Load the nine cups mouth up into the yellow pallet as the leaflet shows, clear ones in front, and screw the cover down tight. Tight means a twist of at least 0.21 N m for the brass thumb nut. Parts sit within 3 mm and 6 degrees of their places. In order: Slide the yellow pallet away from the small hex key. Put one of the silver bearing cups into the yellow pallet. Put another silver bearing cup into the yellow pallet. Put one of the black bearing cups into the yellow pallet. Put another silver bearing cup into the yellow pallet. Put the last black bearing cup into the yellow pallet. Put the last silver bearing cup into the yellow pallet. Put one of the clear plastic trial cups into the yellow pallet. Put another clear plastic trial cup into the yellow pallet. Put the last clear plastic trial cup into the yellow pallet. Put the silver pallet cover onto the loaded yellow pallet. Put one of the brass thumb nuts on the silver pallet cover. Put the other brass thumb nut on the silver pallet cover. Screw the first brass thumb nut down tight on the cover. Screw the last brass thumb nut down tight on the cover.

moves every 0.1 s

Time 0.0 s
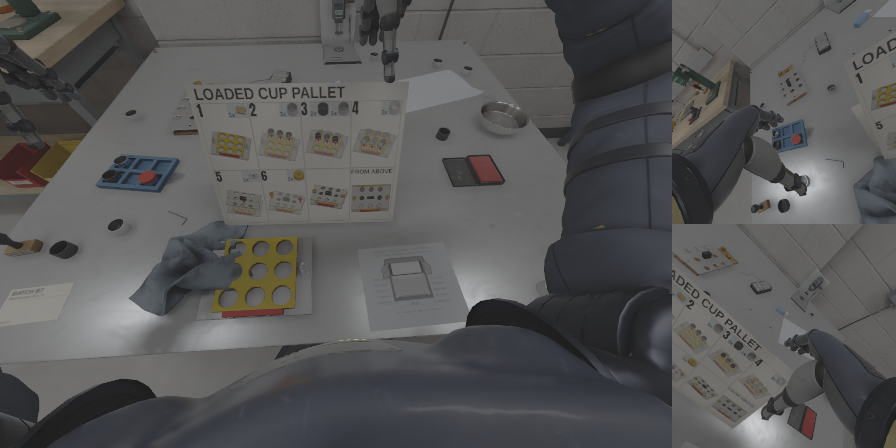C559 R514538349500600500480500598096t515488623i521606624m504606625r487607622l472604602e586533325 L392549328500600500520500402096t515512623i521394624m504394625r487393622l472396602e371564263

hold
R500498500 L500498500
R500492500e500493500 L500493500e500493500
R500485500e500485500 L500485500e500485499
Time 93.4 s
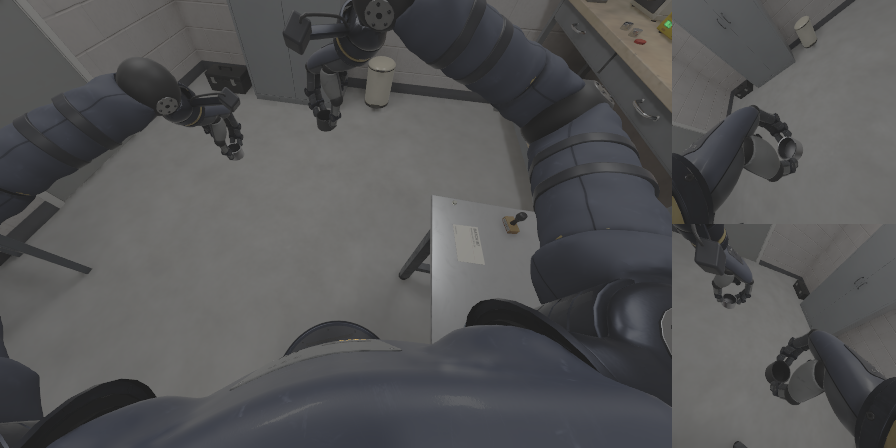C559 R494566354500600500443500582032t515523624i524569626m506569625r490543556l478542551e582549329 L435592361500600500497500400033t515479624i524431626m506431626r490459561l479459555e379555279

B481500506
B489500504
B496500501
L500501502 B495500495
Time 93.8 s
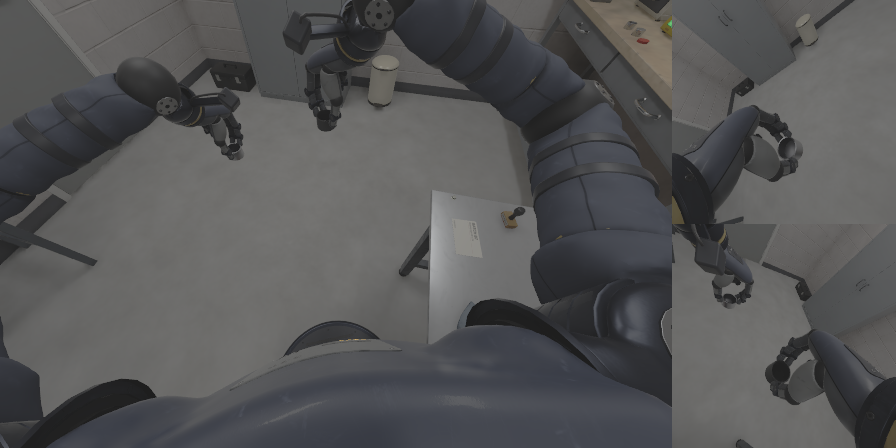C559 R494566354500600500443500582032t515523624i524569626m506569625r490543556l478542551e582549329 L435592361500600500497500400033t515479624i524431626m506431626r490459561l479459555e379555279

B489500486
B481501477
R503497495 L503497496 B473501469
L503497497 B465501463
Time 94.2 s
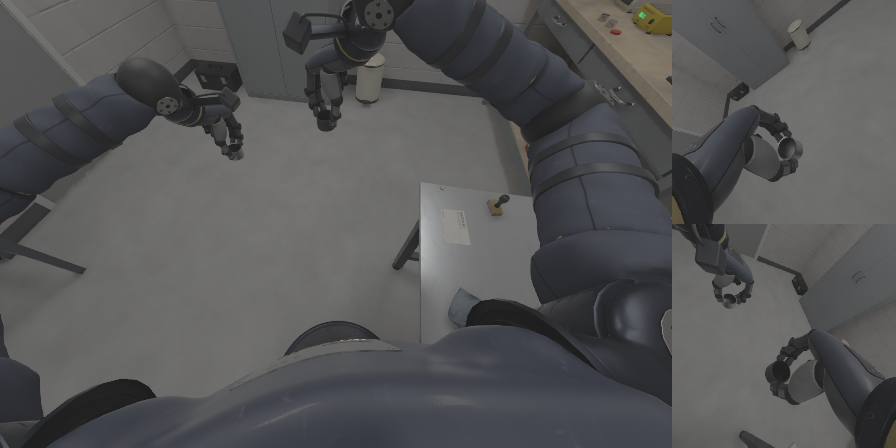C559 R494566354500600500443500582032t515523624i524569626m506569625r490543556l478542551e582549327 L436592361500600500497500400033t515479624i524431626m506431626r490459561l479459555e379555278

B459502456
R500499499 L500499499 B453502448
B448503442
B442503437
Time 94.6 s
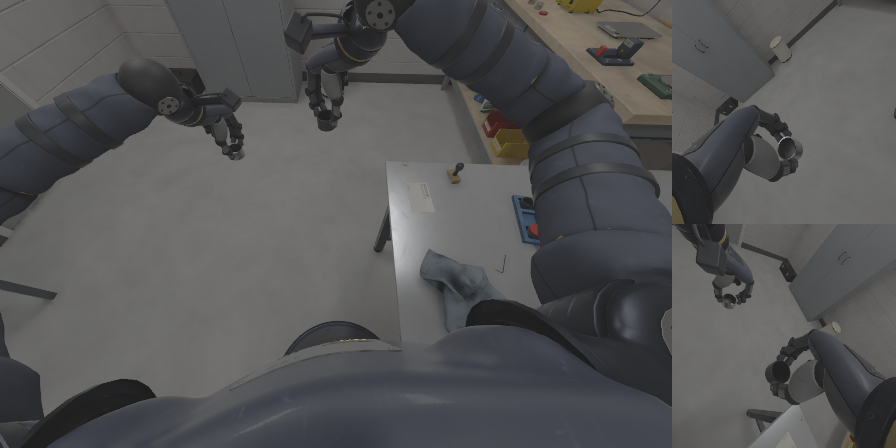C559 R494566354500600500442500582032t515523624i524569626m506569625r490543556l478542551e582549327 L436592361500600500497500400033t515479624i524431626m506431626r490459561l479459555e379555278

R502499498 L501498498 B438504432
B434505428
L500499499 B431505424
B429505424
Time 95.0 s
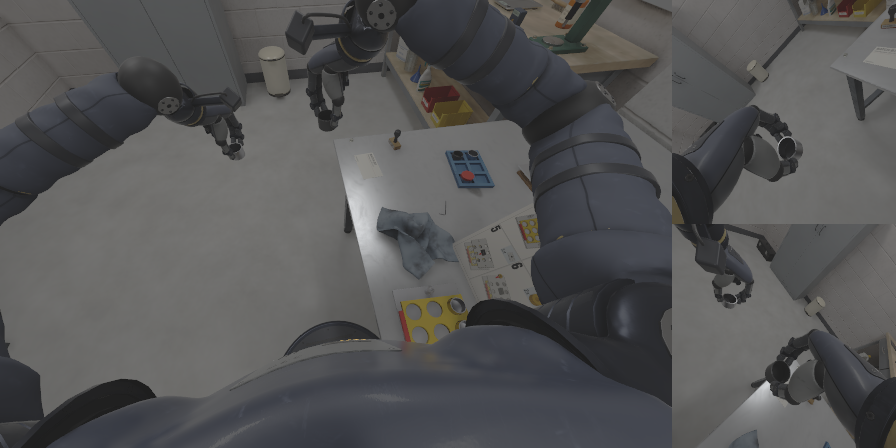C559 R494566354500600500443500582032t515523624i524569626m506569625r490543556l478542551e582549327 L436592361500600500497500400033t515479624i524431626m506431626r490459561l479459555e379555279

B428505422
B427506420
B427506420
B429506422
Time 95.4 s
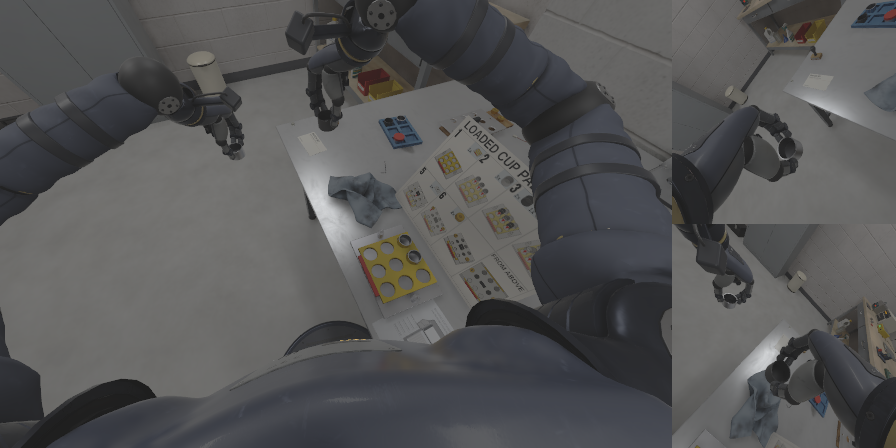C559 R494566354500600500443500582032t515523624i524569626m506569625r490543556l478542551e582550328 L436592361500600500497500400033t515479624i524431626m506431626r490459561l479459555e379555279

R499499499 B431505425
L499500500 B433505428
B436505431
B440504435
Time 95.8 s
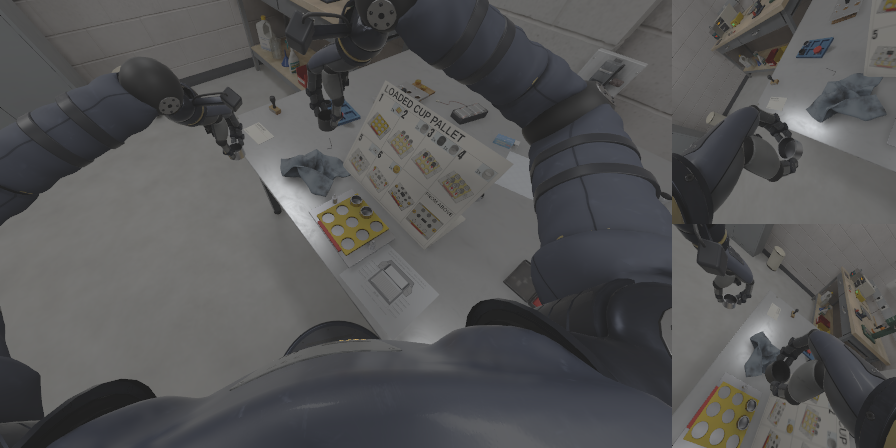C559 R494566354500600500443500582032t515523624i524569626m506569625r490543556l478542551e582550328 L436592361500600500497500400033t515479624i524431626m506431626r490459561l479459555e379555279

L499500500 B445504442
B451503447
R498500501 B457503453
B463502461
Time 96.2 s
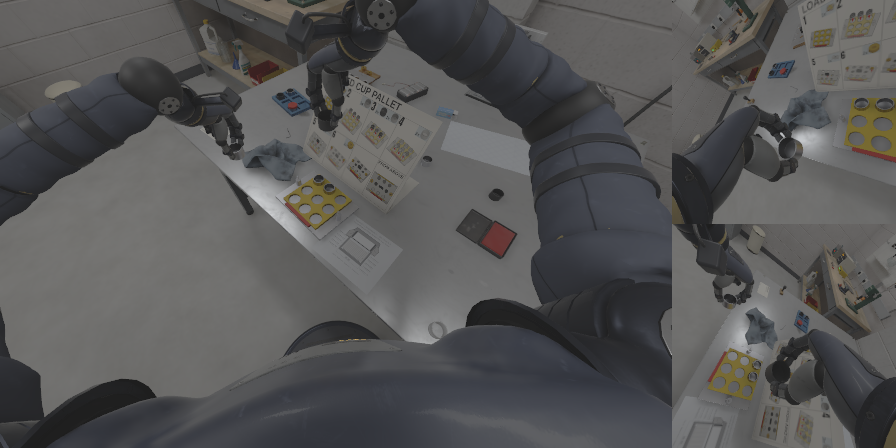C559 R494566354500600500442500582032t515523624i524569626m506569625r490543556l478542551e582550328 L436592362500600500497500400033t515479624i524431626m506431626r490459561l479459555e379555279

R498500501 L499500500 B470502469
L498500500 B478502478
B485501487
R498501502 B492501495
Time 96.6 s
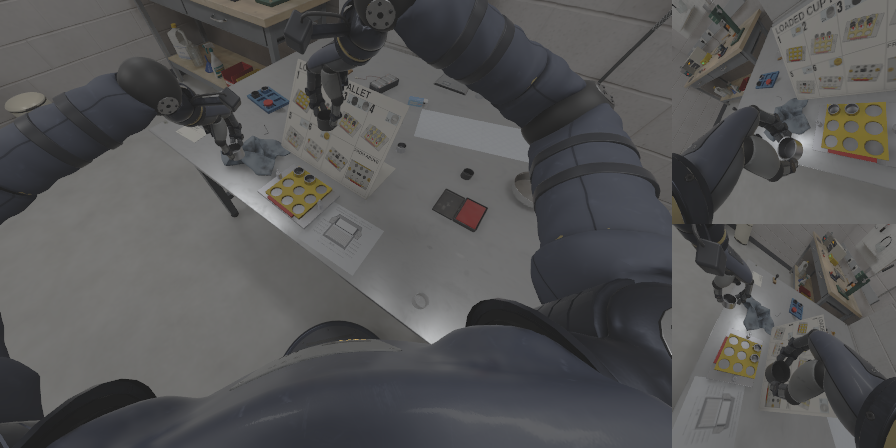C559 R494565354500600500443499582032t515523624i524569626m506569625r490543556l478542551e582549328 L435592361499600500497500400033t515479624i524431626m506431626r490459561l479459555e379555279

L498501501
hold
hold
hold
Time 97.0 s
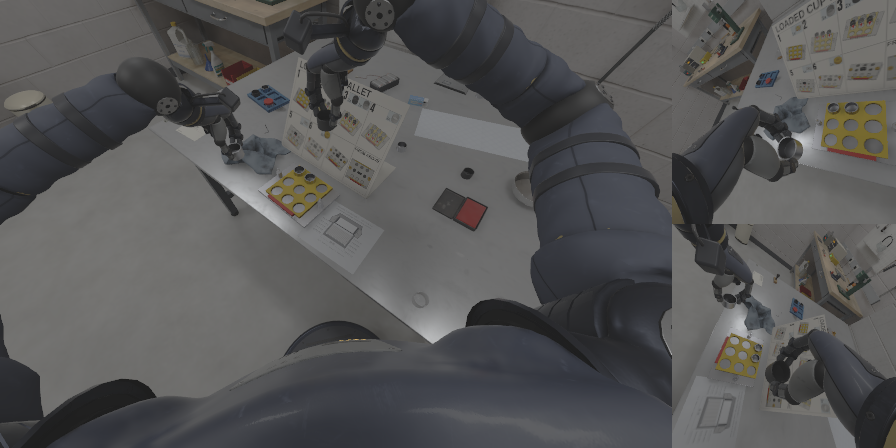C559 R494566354500600500443500582032t515523624i524569626m506569625r490543556l478542551e582549328 L435592361500600500497500400033t515479624i524431626m506431626r490459561l479459555e379555278

hold
hold
hold
hold
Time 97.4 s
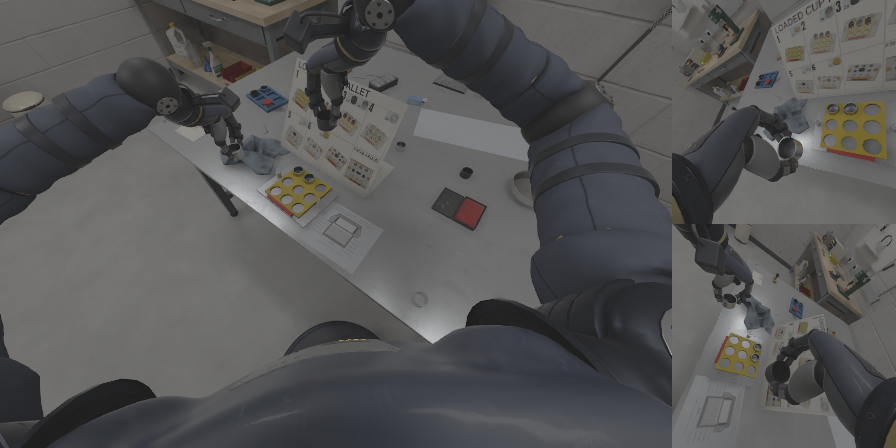C559 R494566354500600500443500582032t515523624i524569626m506569625r490543556l478542551e582549328 L435592361500600500497500400033t515479624i524431626m506431626r490459561l479459555e379555279

hold
L500500499
L500506499500502500500
L499515499500505500500
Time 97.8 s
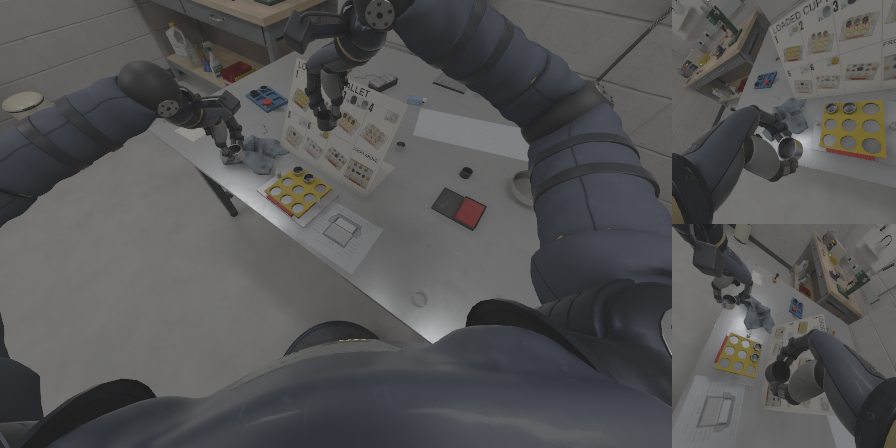C559 R494566354500600500443500582032t515523624i524569626m506569625r490543556l478542551e582549328 L435594361500600500495500400033t515479624i524431626m506431626r490459561l479459555e379555278

L499527499500509500500
L500537498500513500500
L504545499500514500500
L510548502500513500500
